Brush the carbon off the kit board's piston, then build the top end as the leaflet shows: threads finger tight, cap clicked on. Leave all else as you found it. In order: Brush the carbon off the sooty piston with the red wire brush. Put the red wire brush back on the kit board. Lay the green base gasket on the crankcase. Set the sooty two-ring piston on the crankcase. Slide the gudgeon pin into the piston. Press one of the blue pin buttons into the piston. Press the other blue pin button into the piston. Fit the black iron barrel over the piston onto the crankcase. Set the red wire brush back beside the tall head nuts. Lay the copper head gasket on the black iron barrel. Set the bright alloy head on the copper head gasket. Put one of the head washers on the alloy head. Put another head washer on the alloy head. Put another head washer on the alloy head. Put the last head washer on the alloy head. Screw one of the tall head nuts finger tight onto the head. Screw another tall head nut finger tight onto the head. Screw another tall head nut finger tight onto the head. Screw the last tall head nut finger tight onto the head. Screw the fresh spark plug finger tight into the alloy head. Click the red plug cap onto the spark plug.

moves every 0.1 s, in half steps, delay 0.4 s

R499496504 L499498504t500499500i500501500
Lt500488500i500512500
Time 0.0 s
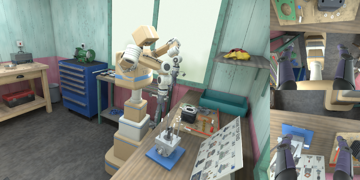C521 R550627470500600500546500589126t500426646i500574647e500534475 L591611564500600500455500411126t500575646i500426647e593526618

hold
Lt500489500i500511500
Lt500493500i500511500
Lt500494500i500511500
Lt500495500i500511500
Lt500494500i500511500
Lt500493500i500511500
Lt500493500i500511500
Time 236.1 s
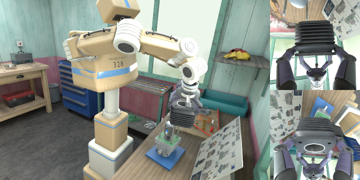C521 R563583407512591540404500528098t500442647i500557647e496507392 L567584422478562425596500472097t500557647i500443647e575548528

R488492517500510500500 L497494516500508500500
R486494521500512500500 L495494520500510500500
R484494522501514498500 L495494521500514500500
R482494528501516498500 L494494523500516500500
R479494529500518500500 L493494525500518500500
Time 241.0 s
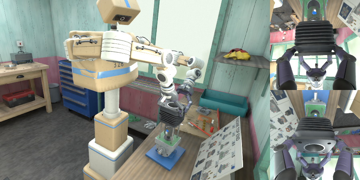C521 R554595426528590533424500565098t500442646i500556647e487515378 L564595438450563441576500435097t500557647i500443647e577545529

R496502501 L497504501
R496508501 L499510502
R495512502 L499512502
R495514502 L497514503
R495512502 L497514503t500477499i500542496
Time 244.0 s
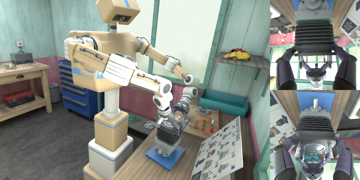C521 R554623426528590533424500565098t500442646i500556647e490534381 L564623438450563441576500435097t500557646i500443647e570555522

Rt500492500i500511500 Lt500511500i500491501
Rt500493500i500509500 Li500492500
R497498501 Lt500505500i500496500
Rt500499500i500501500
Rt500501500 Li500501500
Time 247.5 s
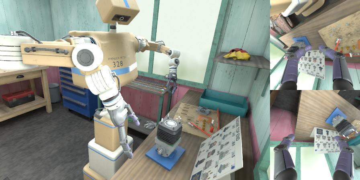C521 R507588361543589513517478596120t500432646i500568647e422520359 L579608528495588453579532551020t500519646i500482647e557533605

L506504580506464502500
L505504582504464501500
L505504582500464500500e459466513
L505504582497464501500
L506504580497464501500
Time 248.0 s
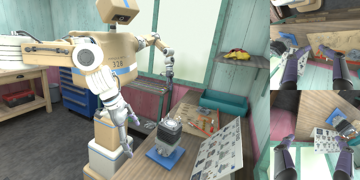C521 R507588361543589513517478596120t500432646i500568647e423520359 L581610548505590457558532574020t500519646i500482646e545517613

L505504582498462499500
L504504578498464499500
L506504574498466499500
L504504567498470499500
L503502552498476499500
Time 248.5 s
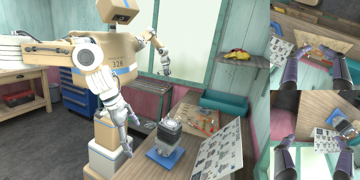C521 R507588361543589513517478596120t500432646i500568647e423520359 L583612573520590462526533591020t500519646i500482646e535508616

L501500534500484500500
L500498517500492500500
L498498506
hold
hold
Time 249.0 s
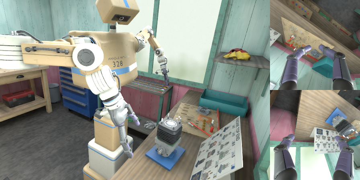C521 R507588361543589513517478596120t500432646i500568647e423520359 L585613590530589467500535594020t500519646i500482646e530505617

hold
hold
R499496497 L498498499
L497498497
R499498497
R498498499
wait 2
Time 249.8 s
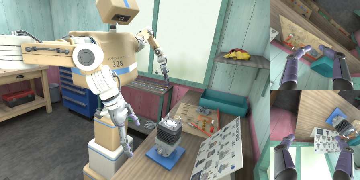C521 R507588361543589513517478596120t500432646i500568647e423520359 L585613591530590467498535594020t500519646i500482646e529505617

R497500501 L497500501
R497510501e500518500 L498510499e503510499
R498524499e501542498 L498522499e506522496
R496536499e501558498 L498534499e508532496
R498548499e501562498 L498546499e512540496
R497550501e503560499 L497550501e512544496
R497546501e503560499 L497546501e508544496
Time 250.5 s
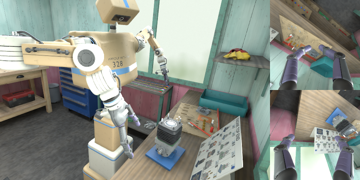C521 R507588361543589513517478596120t500432646i500568647e423521358 L585614591530590467498535594020t500519646i500482646e530506617

R496544501e500558500 L497544501e505544498
R498542499e502556501 L497542501e505542498
R498540499e503554499 L497540501e503540497
R497540501e503552499 L498540499e503540497
R497542501e503556499 L498540499e505542498
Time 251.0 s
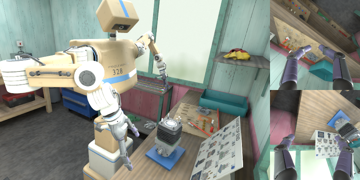C521 R507602361543589513517478596120t500432646i500568647e424538358 L585627591530590467499535594020t500519646i500482646e532517616

R497542501e504556499 L497540501e505540498
R498536499e504552499 L497536501e503536497
R497524501e504548499 L497524501e499528496
Re504534501
L498500499
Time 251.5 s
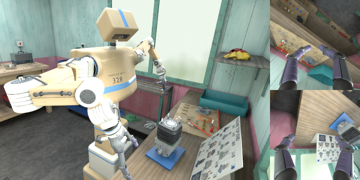C521 R507614361543589513517478596120t500432646i500568647e424553358 L585639591530590467499535594020t500519646i500482646e533528615

R498498499
hold
hold
hold
B499501496
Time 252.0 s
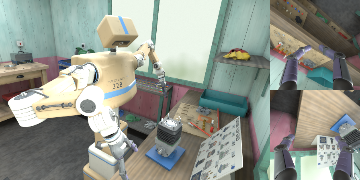C521 R507619361543589513517478596120t500432646i500568647e425562358 L585645591530590468499535594020t500519646i500482646e533534615

B497503488
B494506478
B491510469
L497498503 B489512461
B487515453
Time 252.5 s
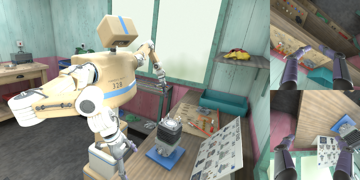C521 R506620361543589512518478596120t500432646i500568647e424562358 L586645590530590467499535594020t500519646i500482646e534534615

B485517445
B484519438
B483521433
B481523428
B480523426
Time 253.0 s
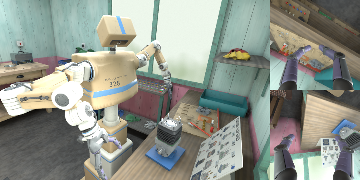C521 R485620365545589506531478592120t500432646i500568647e406562373 L598645581525590463513535593020t500519646i500482646e548534613

R499498502 B479525420
B479525420
B479525419
B479525420
B479525420
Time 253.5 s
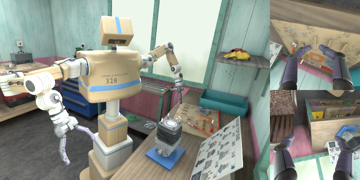C521 R449620381545589494555478581120t500432646i500568647e376562408 L615645559514590458537535586020t500519646i500482646e575534603

B480524423
B481523427
B482521434
B483520437
B485517445
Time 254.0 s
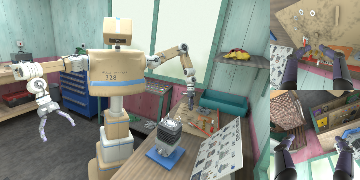C521 R415620410541589481577478560120t500432646i500568647e354563457 L627645530501590456561535571020t500519646i500482646e602534584

B487514453
B490512461
B492510469
B494507478
B497503488
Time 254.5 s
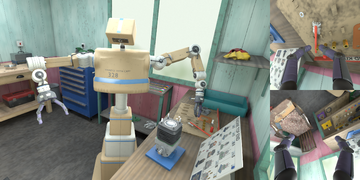C521 R396620439535589471589478541120t500432646i500568647e347563501 L630645505490590457576535555020t500519646i500482646e619534563

hold
hold
hold
hold
L502510507
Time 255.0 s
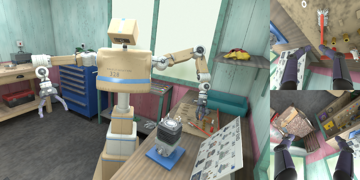C521 R391620450532589469592478533120t500432646i500568647e348563520 L630645496487590458581535548020t500519646i500482646e625534553

L503520510500498500500
L505522510
L503518510
L500510506
hold
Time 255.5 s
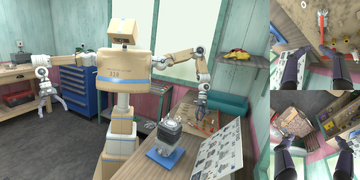C521 R391620450532589469592478533120t500432646i500568647e348562520 L630646496487590458581535548020t500519646i500482646e625535553

hold
hold
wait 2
L502496501
hold
hold
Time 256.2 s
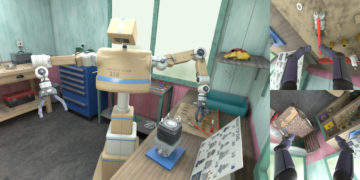C521 R391620450532589469592478533120t500432646i500568647e348562520 L630650498487590458580535549020t500519646i500482646e626538552

hold
L499516497500496500500t500502500i500498500
L501534492501492498500
L500542494501494498500
L500542500
L499536502
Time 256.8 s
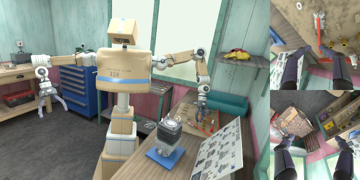C521 R391620450532589469592478533120t500432646i500568647e348562520 L631651498487590457580534549020t500519646i500482646e626538552

L499526504
L497512501
hold
L497502503
Lt500502501
